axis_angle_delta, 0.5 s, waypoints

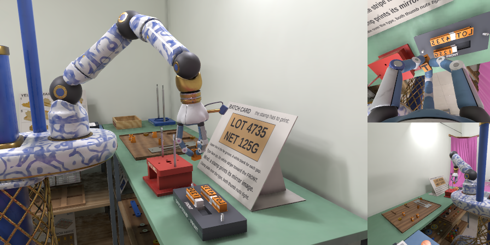R 418 -380 167, 11 5 -99, -74 -67 -11, 15, tips 0 -18 146, 8 5 142, -16 9 146. Base. Camera 102 -1217 422, 31 93 -18, 95 -32 -3

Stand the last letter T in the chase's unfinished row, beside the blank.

position: -2.5 -8.6 -5.8; rotation: 0.14 -0.06 -0.99 15.8; gripper: 0.0; thumb: 0.0 0.8 -0.4; index: -0.1 -0.1 0.0; middle: 0.8 -1.1 -0.5
base: 0.0 0.0 0.0
